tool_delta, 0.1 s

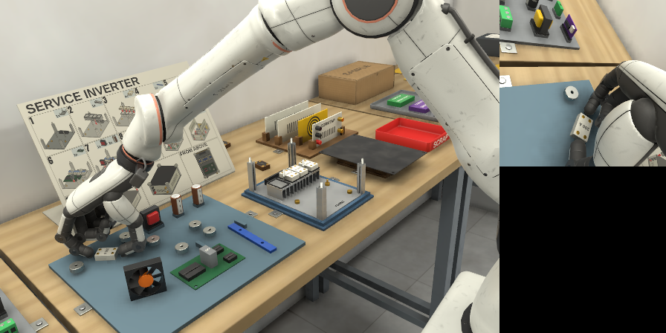R -306 512 750, 0 100 0, -100 0 4, 28, tips 23 32 155, 23 101 157, 9 62 106, -14 57 94, -30 56 85. Base. Camera 512, -3 42 91, 100 7 0

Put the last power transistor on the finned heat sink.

R500500500500500500499t501503500i500498500m500500500r500500500l500500500 B500500500
